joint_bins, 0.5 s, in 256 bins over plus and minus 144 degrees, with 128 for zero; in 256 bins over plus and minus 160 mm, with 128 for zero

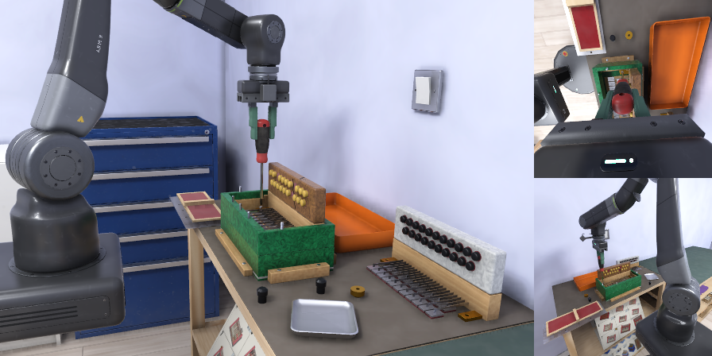R joints -25 24 85 0 70 -66, 500 131 237, 0 0 -100, 100 1 0, 31. Torso joints 487. Base. Camera 161 -893 387, 32 92 -23, 95 -32 1

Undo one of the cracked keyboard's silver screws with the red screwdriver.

128 128 128 128 128 179 0 128 128 128 128
